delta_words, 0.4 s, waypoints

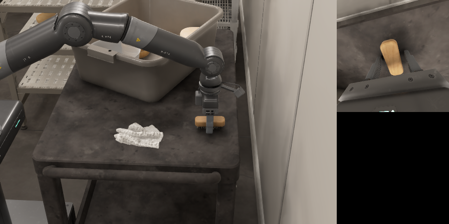R 110 944 1292, 0 100 0, -3 0 -100, 62. Camera 1781, -1 57 82, 100 2 0

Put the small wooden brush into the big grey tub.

R up 1 close 53
